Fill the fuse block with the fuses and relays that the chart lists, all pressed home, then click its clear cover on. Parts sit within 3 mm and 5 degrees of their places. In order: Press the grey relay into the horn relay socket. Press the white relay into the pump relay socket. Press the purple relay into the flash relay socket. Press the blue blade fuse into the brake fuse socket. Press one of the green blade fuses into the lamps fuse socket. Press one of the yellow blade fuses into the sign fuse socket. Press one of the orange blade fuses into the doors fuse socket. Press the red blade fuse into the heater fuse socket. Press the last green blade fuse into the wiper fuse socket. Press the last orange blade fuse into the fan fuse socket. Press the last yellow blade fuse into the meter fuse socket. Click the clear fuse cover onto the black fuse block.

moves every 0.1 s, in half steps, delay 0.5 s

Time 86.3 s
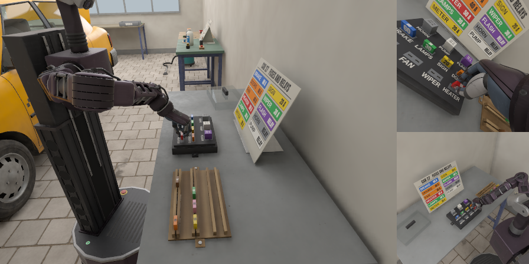C531 R481616439500600500600500505004t512530605i520546605m505547605r492536548l482535543e437547377

R499514501m499479486
R497520500i496476486
R499524501
R497528503
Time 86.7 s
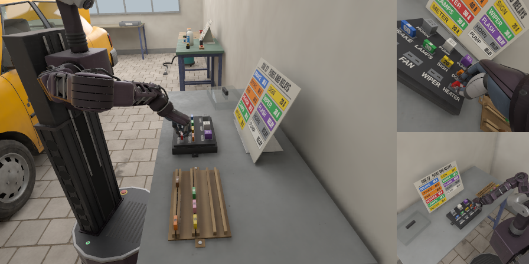C531 R481616439500600500600500505004t512530604i520546605m505546605r492536548l482535543e437547377

R499532501
R497532500
hold
hold
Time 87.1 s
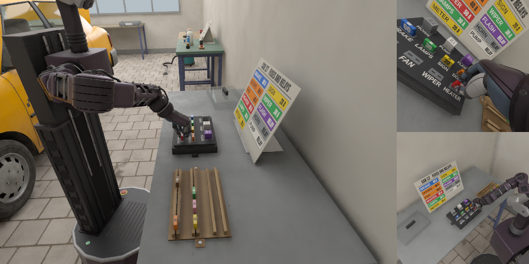C531 R481617439501600500600499505002t513532604i520546605m505546605r492536548l482535543e437549377

R499510501t505534480i496482491m499484490
R499498501t501513496i499494498m500494498
R499494501t500499500i500501500m500501500
R499494501t500497500i500503500m500503500
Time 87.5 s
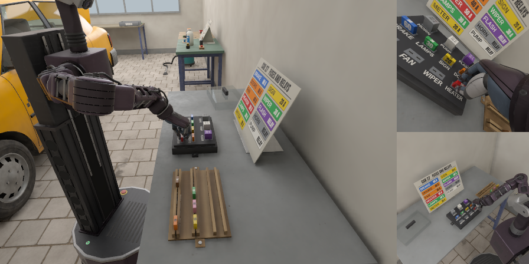C531 R481618439502600500600498505002t513531604i519546605m505546604r492536548l482535543e437550377

Rt500496499i500505499m500505499
Rt500495500i500506500m500506500r500500501l500500501
Rm500504500r500498505l500498505
Rt500498501m500502501l500499504
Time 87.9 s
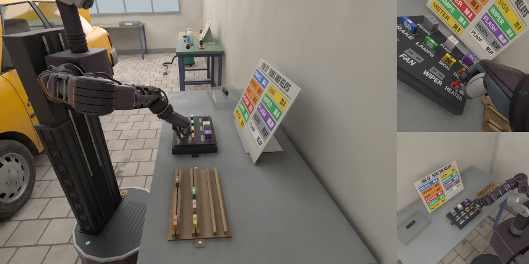C531 R481618439500600500600500505004t513530604i520547605m505547605r492536548l482535543e437549377

Ri500501500r500499503l500499502
R499494501t500499500i500502500m500502500r500500502l501499502
R499484501m500502500r500500502l501499502
R500474497e492476497
